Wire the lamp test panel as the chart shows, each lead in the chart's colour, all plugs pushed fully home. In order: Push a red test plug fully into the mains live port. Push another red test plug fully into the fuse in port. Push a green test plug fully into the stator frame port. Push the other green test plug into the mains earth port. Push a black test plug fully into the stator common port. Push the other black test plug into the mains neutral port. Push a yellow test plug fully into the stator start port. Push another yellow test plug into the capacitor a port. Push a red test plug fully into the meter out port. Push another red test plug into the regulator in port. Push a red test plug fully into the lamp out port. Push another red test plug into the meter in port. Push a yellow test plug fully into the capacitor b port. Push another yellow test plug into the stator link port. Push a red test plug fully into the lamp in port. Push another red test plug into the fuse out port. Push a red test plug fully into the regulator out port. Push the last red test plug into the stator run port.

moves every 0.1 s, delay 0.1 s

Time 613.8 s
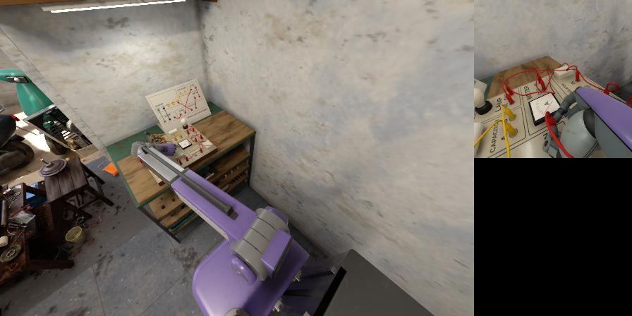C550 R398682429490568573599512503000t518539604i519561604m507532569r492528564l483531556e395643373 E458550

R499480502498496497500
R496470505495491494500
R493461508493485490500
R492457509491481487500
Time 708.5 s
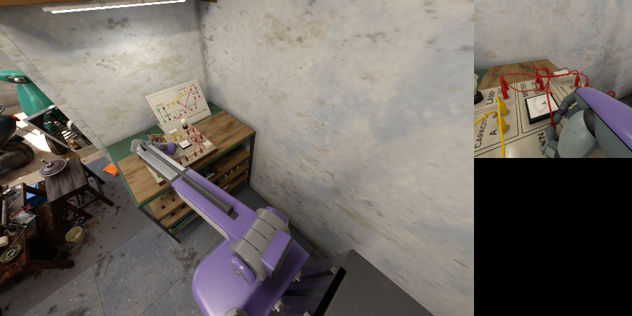C549 R397685433497578562600500504000t521536605i520555602m507533570r492529564l483531556e390644383 E458550

R501509500
R501508500t499520486i503484489r499500498
hold
R501508500
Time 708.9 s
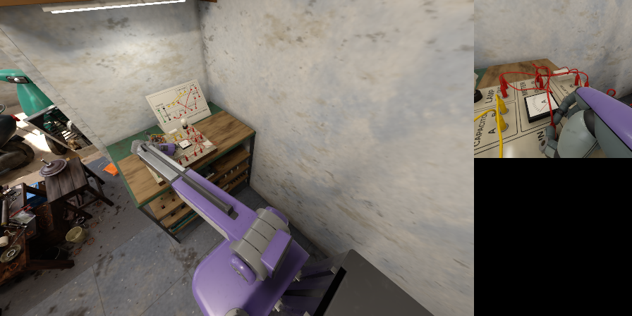C549 R397686433497578562600500504000t522536605i520555602m507533570r492529564l483531556e390645383 E458550

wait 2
R500503501
R500499501
R500497501
R501496500t499519487r500500499
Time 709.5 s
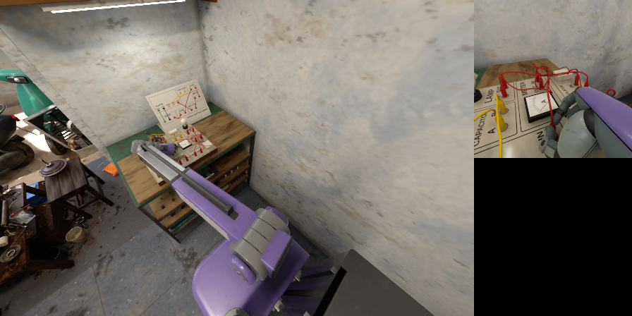C549 R397686433497579561600500504000t522537605i520555603m507533570r492529564l483531556e390645383 E458550

R501496500t499514490i502489493m500500503r500500503l501499504
Rt498503495i500500498m500502510r500499506l501499507
Rt497496499i498508501m500502510r500501509l500501509
Rt497494499i498509502l499502511
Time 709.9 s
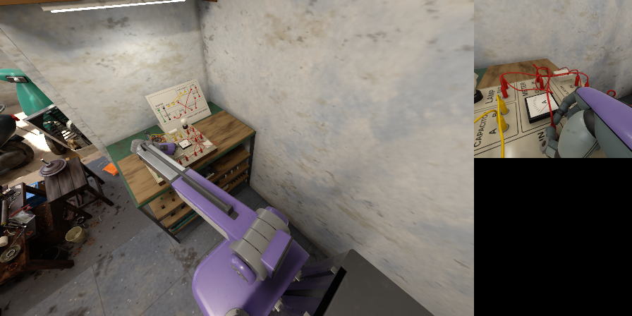C550 R399685428498579562600500503000t520537605i520556603m507533574r492528567l483530559e392643378 E458550

Rt497493500i498509502m500501503r500501504
Rt499497500i499503501m500501503r499501503l500501506
Rr499501502l500501502
R501499499t501499500i500501500m499501503r499501502l500501502
